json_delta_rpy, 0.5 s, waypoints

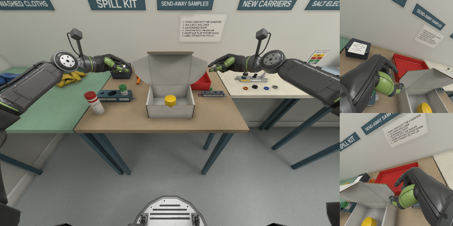R 640 -197 1011, 13 87 -47, 99 -15 0, 17, tips 15 24 125, 15 69 126, 7 44 75, -10 40 66, -21 39 59. L 635 199 1011, 13 -87 -47, -99 -15 0, 20, tips 15 -22 125, 15 -71 125, 6 -43 74, -10 -41 66, -22 -39 60. Base. Head 0 46. Camera 103 0 1258, 69 0 -72, 0 -100 0

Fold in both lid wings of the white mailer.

{"right": {"position": {"x": 8.7, "y": 34.6, "z": -17.3}, "rotation": {"roll": -0.5, "pitch": 0.0, "yaw": 0.5}, "grip": 0.06, "thumb": {"thumb_x": 0.1, "thumb_y": 7.7, "thumb_z": -0.9}, "index": {"index_x": 0.6, "index_y": -9.2, "index_z": -1.2}, "middle": {"middle_x": 0.0, "middle_y": 0.0, "middle_z": -1.0}, "ring": {"ring_x": 0.0, "ring_y": 0.2, "ring_z": -0.6}, "little": {"little_x": 0.2, "little_y": 0.0, "little_z": 0.0}}, "left": {"position": {"x": 14.5, "y": -41.1, "z": -19.1}, "grip": 0.08, "thumb": {"thumb_x": 0.1, "thumb_y": -9.3, "thumb_z": -1.5}, "index": {"index_x": 0.6, "index_y": 12.1, "index_z": -0.9}, "middle": {"middle_x": -0.1, "middle_y": -0.9, "middle_z": 0.3}, "ring": {"ring_x": 0.0, "ring_y": 0.0, "ring_z": -1.0}, "little": {"little_x": 0.1, "little_y": -0.1, "little_z": 0.0}}, "base": {"forward": -0.1, "left": 0.0, "turn_left": 0.0}, "head": {"pan": -0.1, "tilt": 0.0}}
